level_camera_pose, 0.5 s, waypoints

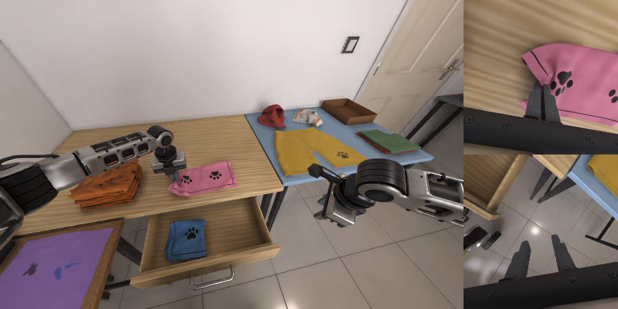R 258 416 227, 0 96 26, 51 -23 83, 36. L -225 490 396, -1 100 0, 97 1 26, 3. Base. Head 0 42. Camera 1329, 0 67 74, 100 0 0
R565604307500596526551477583036 L444622349499600500597501526003 B500500500 E500500

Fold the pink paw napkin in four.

L451616350493600503597506524000
